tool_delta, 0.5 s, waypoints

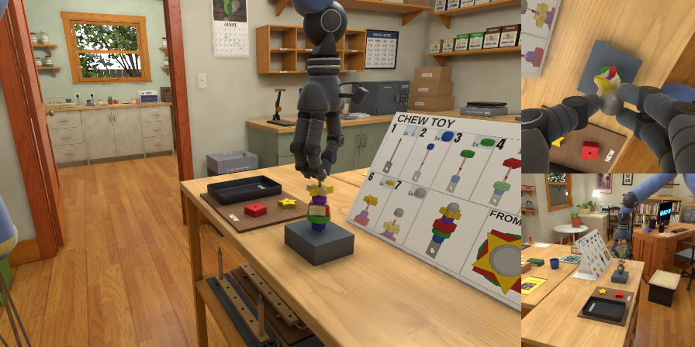R 116 174 634, 0 100 0, -67 0 -74, 16, tips 0 -19 176, 15 19 178, -15 20 178. Base. Camera 354, -1 28 96, 100 2 0

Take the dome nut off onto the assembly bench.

R546536486500501511485t500511496i500492498m500490496 B500500500
